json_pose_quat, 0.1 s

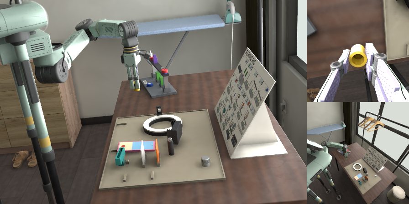R 553 -126 909, 0 -1 -100, -66 -75 1, 28. Base. Camera -131 -1684 1497, 41 83 -38, 87 -48 -11
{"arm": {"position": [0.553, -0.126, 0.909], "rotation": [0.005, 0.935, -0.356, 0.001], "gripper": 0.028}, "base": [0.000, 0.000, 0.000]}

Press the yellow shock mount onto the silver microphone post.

{"arm": {"position": [0.586, -0.082, 0.923], "rotation": [-0.002, 0.933, -0.360, 0.000], "gripper": 0.019}}
